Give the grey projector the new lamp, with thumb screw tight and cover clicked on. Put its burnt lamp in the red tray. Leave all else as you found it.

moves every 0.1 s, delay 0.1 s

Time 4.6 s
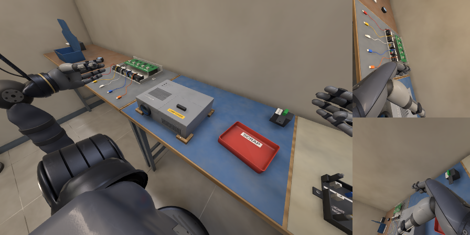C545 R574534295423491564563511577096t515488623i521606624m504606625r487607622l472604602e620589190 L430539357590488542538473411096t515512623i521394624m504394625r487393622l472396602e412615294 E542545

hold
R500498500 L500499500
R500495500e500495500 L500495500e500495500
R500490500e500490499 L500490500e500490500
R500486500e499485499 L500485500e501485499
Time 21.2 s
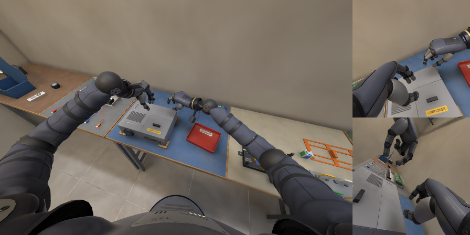C550 R493617370449579535435438544015t515525624i515568626m506544575r490540566l478539559e588605287 L469601353516599499477503403028t514475625i524431625m506432625r490460566l479461559e390587292 E504550

L508541497501507512500
L503533498501504506500
L500523499
L500512500
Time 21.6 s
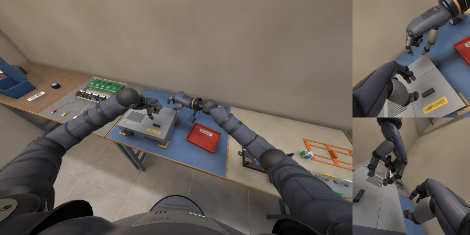C550 R493617370449579535435438544015t515525624i515568626m506544575r490540566l478539559e588605287 L471618352500600500467500406028t514475625i524431625m506432625r490460566l479461559e394591293 E504550

hold
hold
hold
hold
R496507495 L501507496
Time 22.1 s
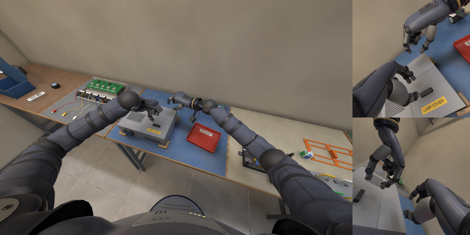C550 R493617370449579535435438544015t515525624i515568626m506544575r490540566l478539559e588605287 L471620352500600500467500405028t514475625i524431625m506432625r490460566l479461559e394593292 E504550

R493515491 L502515492
R491520489 L502518491
R491521489 L503518491
R494520492 L502517494
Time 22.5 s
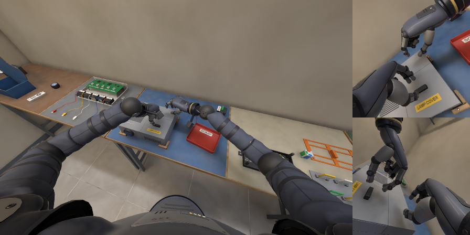C550 R490623367449579535435438544015t515525624i515568626m506544575r490540566l478539559e587608285 L472626350500600500467500405028t514475625i524431625m506432625r490460566l479461559e394595290 E504550

R497516496 L501515497
R499513499 L500513499
R500512500 L500510500e499500499
R500512500
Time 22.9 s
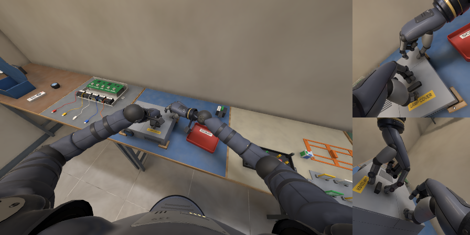C550 R489630365449578535435438544013t516528624i515568626m506544575r490540566l478539559e585611283 L472632348500600500467500405028t514475625i524431625m506432625r490460566l479461559e394598287 E504550

R500514500 L500503500
Rt500492502 Lt501501500
Rt499487503 Lt502501500
Rt499484504
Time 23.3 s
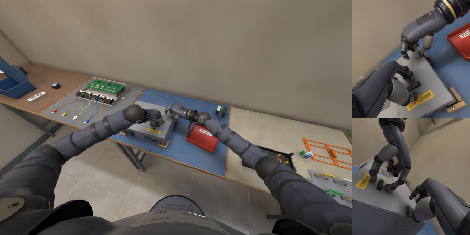C550 R489632366448578535435438543005t516536621i515568626m506544575r490540566l478539559e585611283 L472632349500600500467500405027t513474624i524431625m506432625r490460566l479461559e393597288 E504550

Rt499482504 Lt503501500
Rt499479504
Rt499478504 Lt502496500i500505500m500505500
Rt499476504
Rt499474504 Li500506500m500505500
R500510500t499473504 Lt501495500i500506500m500505500
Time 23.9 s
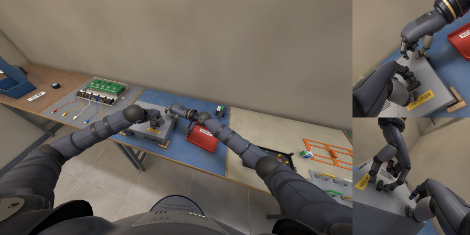C550 R489631366448578535435437543006t516535622i515568626m506544575r490540566l478539559e585611283 L472632349500600500467500405025t514474624i524433626m506434625r490460566l479461559e393597288 E504550

Rt499471503 Lt501495500i500506500m500505500
Rt499470503 Lt501495500i500506500m500505500
Rt499469502 Lt501493499i500501499m500500499
Rt499468502 Lt501493499
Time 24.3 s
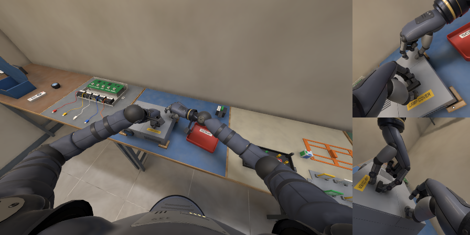C550 R489631366448578536435437543008t515532623i515568626m506544575r490540566l478539559e585611283 L472632349500600500467500405016t514471625i524440626m506440626r490460566l479461559e393597288 E504550

Rt499467501
Rt499466501 Lt501495500
Rt499465501 Lt501495500
Rt499464501 Lt501494500i499501500
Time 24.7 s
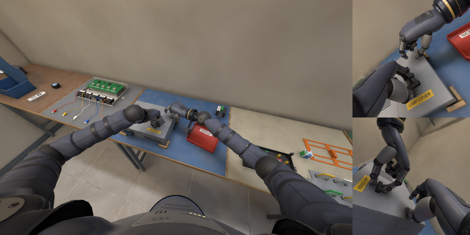C550 R489630366448577536436437543010t515531624i515568626m506544575r490540566l478539559e585611283 L473632349500600500467500405014t514467625i524438625m507438625r490460566l479461559e394597289 E504550

Rt499463500 Lt501493499
Rt499462500 Lt501492499
Lt500491499
hold
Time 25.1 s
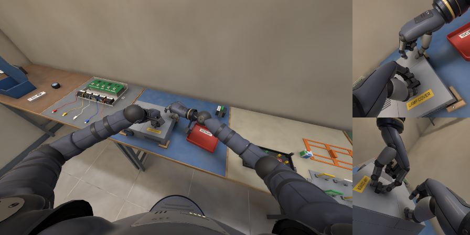C550 R489630366448577536436437543012t515529624i515568626m506544575r490540566l478539559e585611283 L473632349500600500467500405012t515465625i524438626m507438625r490460566l479461559e394597289 E504550

Rt500465499 Lt501490497i500505499m500503499
Rt500466499 Lt503477490i498512496m499510496r500500498l500500498
Lt505466482i497518493m499516492r500500497
Rt500468501 Lt505463480i497519492m499517492l501500497
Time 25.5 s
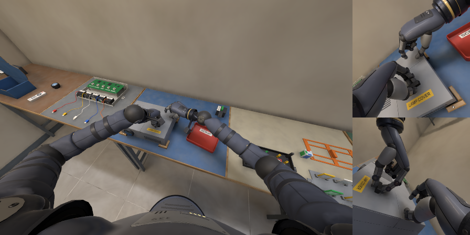C550 R489630366448577536436437543013t515528623i515568626m506544575r490540566l478539559e585611283 L473632348500600500467500405007t515461625i523439626m506439625r490460565l479461559e394597289 E504550

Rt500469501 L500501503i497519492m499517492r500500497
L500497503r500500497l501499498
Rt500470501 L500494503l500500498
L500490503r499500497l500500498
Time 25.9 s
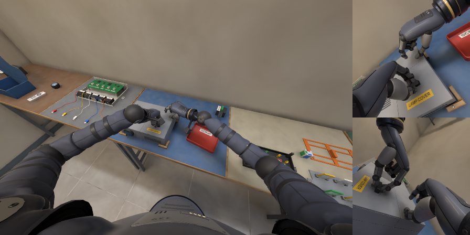C550 R489630366448578536436437543012t516529623i515568626m506544575r490540566l478539559e585611283 L472632348500600500467500405006t514461624i523440625m507440625r491460561l479460556e393597288 E504550

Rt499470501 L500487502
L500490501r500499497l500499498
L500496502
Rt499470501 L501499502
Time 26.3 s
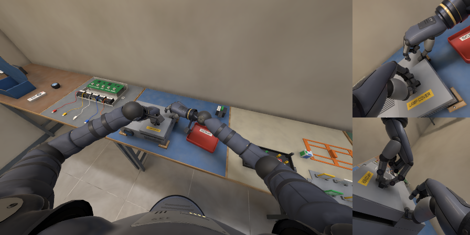C550 R489630366448578536435437543011t516529623i515568626m506544575r490540566l478539559e585611283 L472628349500600500468500405006t514461624i522440625m507440625r490459558l479460553e393596289 E504550

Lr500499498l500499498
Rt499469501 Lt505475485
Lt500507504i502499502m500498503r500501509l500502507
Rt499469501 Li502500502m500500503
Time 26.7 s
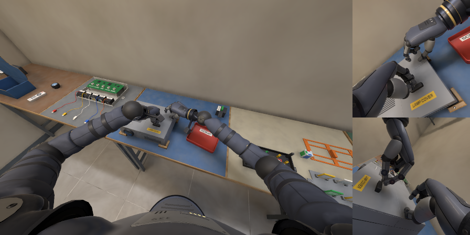C550 R489630366448578536435437543012t516529623i515568626m506544575r490540566l478539559e585611283 L472627349500600500467500405000t515450621i522444624m506446622r490458556l478459551e394596290 E504550

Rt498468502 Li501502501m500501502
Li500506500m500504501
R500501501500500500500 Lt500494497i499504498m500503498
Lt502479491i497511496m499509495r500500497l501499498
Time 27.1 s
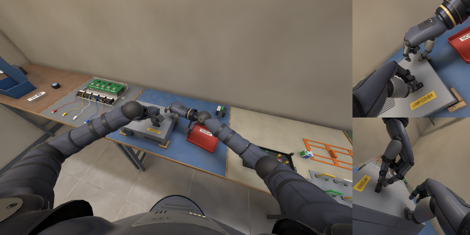C550 R489630366448578536436437543012t516529623i515568626m506544575r490540566l478539559e585611283 L472627349500600500467500405000t515457625i524445626m506446626r491460566l478461559e393596290 E504550

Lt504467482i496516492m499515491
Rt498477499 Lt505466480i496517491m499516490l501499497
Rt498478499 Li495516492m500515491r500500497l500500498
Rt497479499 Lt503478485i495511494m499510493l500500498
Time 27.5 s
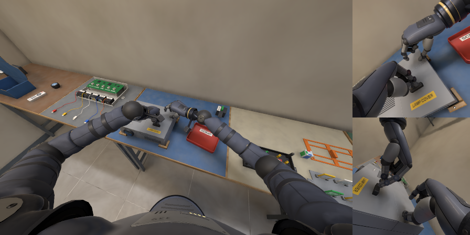C550 R489628366447577536436436543020t516520625i515568626m506544575r490540566l478539559e585611283 L473628348500600500467500405000t516444619i524451623m505453621r491460563l479460557e394596289 E504550

Rt497481500 Lt502495494i499503498m500496501r499500500l501500500
Rt497483500 Lt499519503i501490502m500482506r500500502l500500502
Rt497484500 Lt496533505i499483503m500478506r500500504l500501504
Rt497485500 Li501481503m500477507l500501503
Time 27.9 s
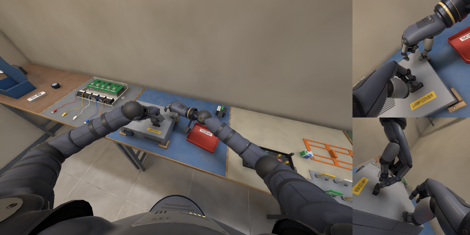C550 R489628366447577536436436543020t515520624i515568626m506544575r490540566l478539559e585611283 L472627348500600500467500405000t516445617i525448624m505455617r490460563l479460557e394596289 E504550

Rt497486501 Lt497530506i501485503m500476508l500500502
Rt497487501 Lt499511501i500494501m500492502r500500501l500500501
Rt497488501 Li499499500
Rt497488501 L500502501t501500501
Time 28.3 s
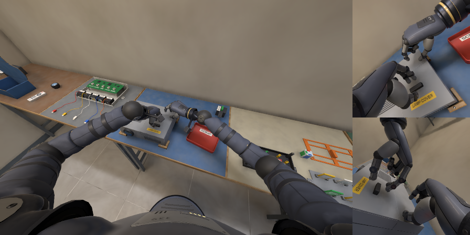C550 R489628366447577536436436543019t515522624i515568626m506544575r490540566l478539559e585611283 L472627348500600500467500405029t514476623i526431627m505431625r490460566l479461560e393596290 E504550

Rt497489501 L500506502
Rt497489501 L500510502
Rt497490501 L500510502i499500499
L500509501m501501500
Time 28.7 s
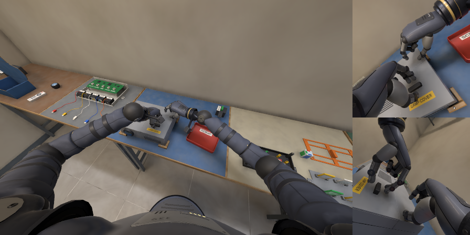C550 R489629366448577536436437543018t516523624i515568626m506544575r490540566l478539559e585611283 L472630349500600500467500405029t515475624i525431626m505431625r490460566l479461560e393596289 E504550

Rt497491501 Li499500499
Rt496491501 L500502502
Rt496492501
hold
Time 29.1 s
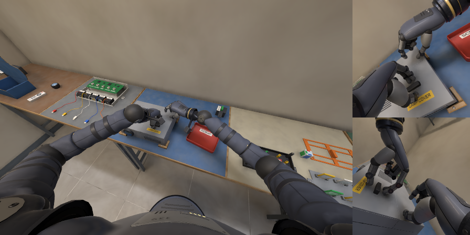C550 R489629366448577536436437543017t515523625i515568626m506544575r490540566l478539559e585611283 L472632349500600500467500405028t515475624i524432625m506432625r490460566l479461560e394597288 E504550

hold
Rt497492501
L500501502
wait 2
Rt499491501 Li500501500m500502500
Rt500491501 Lt500496500i500504500m500505500
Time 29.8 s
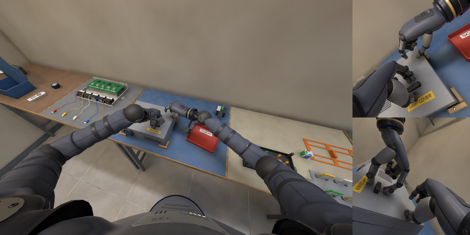C550 R489629366448577536436437543015t513526624i515568626m506544575r490540566l478539559e585611283 L472632349500600500467500405028t515475624i524432625m506432625r490460566l479461560e394597288 E504550

Lm500505500
Rt501491501 Li500504500m500505500
Lt500497500i500505500m500505500
Lt500497500m500505500
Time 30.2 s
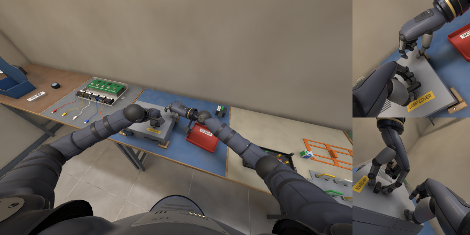C550 R489629366448577536436437543015t513526624i515568626m506544575r490540566l478539559e585611283 L472632349500600500467500405019t515472624i524436625m506438625r490460566l479461560e394597288 E504550

Rt501491501 Li500505500m500505500
Rt502491501 Lt500497500i500505500m500505500
Lt500497501i500505500m500506500
Lt500497500i500505500m500500499
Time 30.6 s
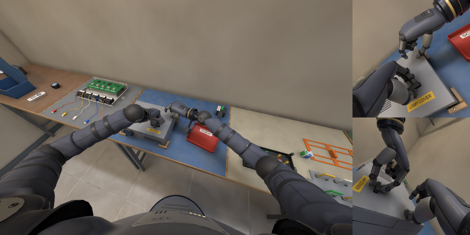C550 R489629366448577536436437543015t514526624i515568626m506544575r490540566l478539559e585611283 L472632349500600500467500405011t515468624i524442625m507443626r490460566l479461560e394597288 E504550

Rt502491501 Lt500501500i500505500
L499501500t501493498i499503499m499505498
Rt502491501 Lt502485495i498507497m499510497r500500497l500500498
Lt502477492i497510495m499513495l501500497
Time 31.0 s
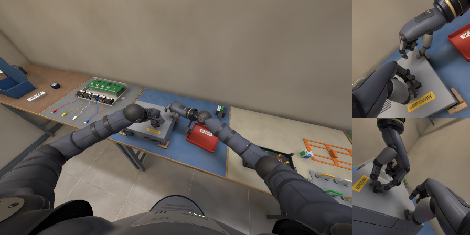C550 R489629366448577536436437543015t514526624i515568626m506544575r490540566l478539559e585611283 L472632349500600500467500405008t515468624i524444626m506444625r490460566l479461560e394597288 E504550

Lt502477492i497511495
Rt503491502 L499498500m499512494r500500497l501499497
L499494500
L500491501r500500497l500500498
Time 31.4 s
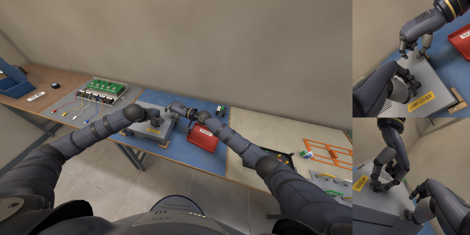C550 R489629366448577536436437543015t514526624i515568626m506544575r490540566l478539559e585611283 L472631349500600500467500405006t515466624i523444625m506445626r491460563l479461557e393597288 E504550

L500491501r500500497l500500498
L499494501
L499497501r499499497l500499498
hold
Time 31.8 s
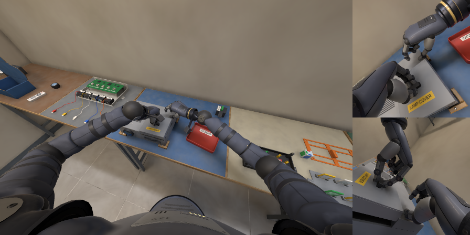C550 R489629366448577536436437543015t515526624i515568626m506544575r490540566l478539559e585611283 L472628349500600500467500405006t515466624i523445625m505445626r491460559l479460554e393596289 E504550

hold
R504496497498500499500 Lm500513494r500499499l500499498
R511487495497500498500 L500499500
R526481495 L501490499
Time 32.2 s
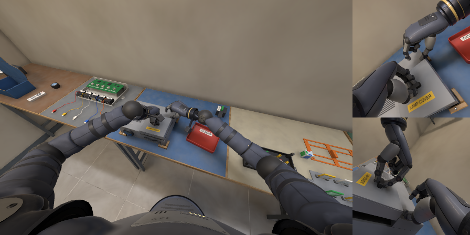C550 R490629365448578535435438544018t516523625i515568626m506544575r490540566l478539559e586611283 L472628349500600500467500405006t515466624i523445625m505445626r490459557l478459552e394596289 E504550

R538480494t499504500 L502481501r500498499
R545481494500501500500t498507499 L507480514500500501500
R547481494499504501500t498507499 L512486529
R547483495497508503500 L515493542500500501500
